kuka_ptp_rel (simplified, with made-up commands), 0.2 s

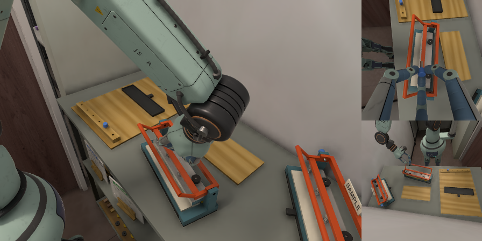R joints 44 22 110 37 65 -32, 367 -189 197, 17 52 -84, 83 -54 -16, 13, tips 0 -15 146, 13 7 146, -12 7 146. Torso joints 304. Base. Camera 97 -504 614, 50 59 -63, 77 -63 3

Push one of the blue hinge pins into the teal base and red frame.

PTP_REL {A1 4.98, A2 8.03, A3 -10.67, A4 0.40, A5 9.77, A6 -0.58}
GRIP(0.0)
